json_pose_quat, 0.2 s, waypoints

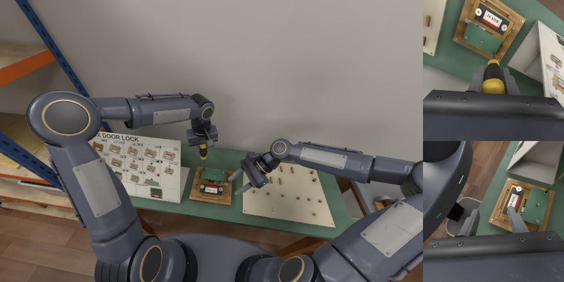R 346 -38 1016, -31 64 -70, 90 44 0, 52. L 450 104 1072, 0 0 -100, -39 92 0, 30. Base. Camera 51 11 1590, 66 10 -74, 14 -99 0
{"right": {"position": [0.346, -0.038, 1.016], "rotation": [0.326, -0.489, -0.783, -0.205], "gripper": 0.052}, "left": {"position": [0.450, 0.104, 1.072], "rotation": [0.001, -0.198, 0.980, 0.000], "gripper": 0.030}, "base": [0.000, 0.000, 0.000]}

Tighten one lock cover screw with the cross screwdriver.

{"left": {"position": [0.449, 0.104, 1.074], "rotation": [0.001, -0.203, 0.979, -0.002], "gripper": 0.000}, "base": [0.000, 0.000, 0.001]}
